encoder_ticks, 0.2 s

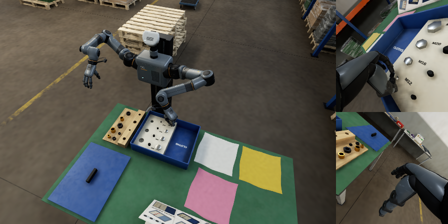R joints 80 129 -63 123 -71 63 -162, 429 -331 1060, 0 0 -100, 100 0 0, 96, tips 17 -13 122, 29 106 123, 6 107 125, -18 107 121. L joints 97 95 -101 142 69 -98 137, 457 320 908, 0 0 -100, -31 -95 0, 6, tips 17 -29 108, 25 -58 110, 6 -45 63, -14 -42 56. Torso joints 534. Base. Camera 1229 587 1985, -61 -23 -76, -38 92 3
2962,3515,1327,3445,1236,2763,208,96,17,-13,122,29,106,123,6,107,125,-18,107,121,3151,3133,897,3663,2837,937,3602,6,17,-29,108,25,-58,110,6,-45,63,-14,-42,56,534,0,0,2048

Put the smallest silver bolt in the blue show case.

2962,3516,1327,3446,1236,2763,208,96,17,-13,122,29,106,124,6,107,125,-18,107,121,3143,3130,893,3664,2828,942,3607,0,18,-31,106,24,-50,105,6,-45,63,-13,-43,56,534,0,0,2048
